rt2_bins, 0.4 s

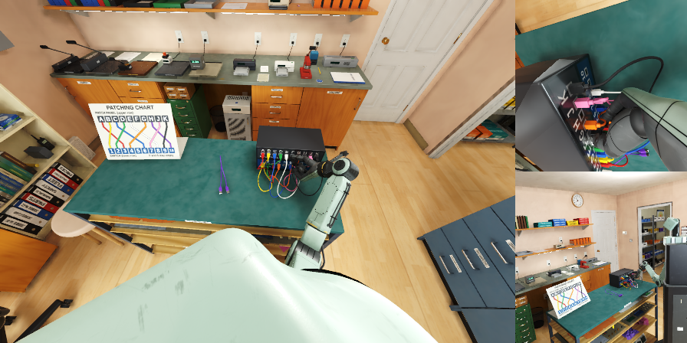R 506 450 988, -15 99 -7, -8 -8 -99, 0, tips 19 44 147, 22 69 149, 8 54 76, -13 52 67. Base. Head 59 52. Camera 69 64 1606, 32 53 -79, 86 -51 0

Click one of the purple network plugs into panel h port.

0 130 128 128 125 132 134 255 128 128 128 128 128 128 128 128 128 128 128 128 128 128 128 128 128
